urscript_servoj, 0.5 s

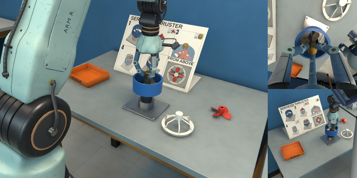R joints -22 12 105 -5 52 -167, 410 167 154, 1 0 -100, -98 -20 -1, 19, tips 0 -18 147, 16 8 147, -14 9 146. Torso joints 188. Base. Camera -88 -391 521, 53 68 -51, 80 -60 2
servoj([-0.3850, 0.2165, 1.8319, -0.0881, 0.9122, -2.9095])
rq_move(220)
set_thumb([0.000, -0.018, 0.147])
set_index([0.016, 0.008, 0.147])
set_middle([-0.014, 0.009, 0.146])
set_torso([0.188])
set_base([0.000, 0.000, 0.0000])

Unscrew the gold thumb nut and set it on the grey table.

servoj([-0.3860, 0.2176, 1.8304, -0.0973, 0.9152, -2.2258])
rq_move(195)
set_thumb([0.000, -0.024, 0.147])
set_index([0.023, 0.013, 0.147])
set_middle([-0.021, 0.013, 0.147])
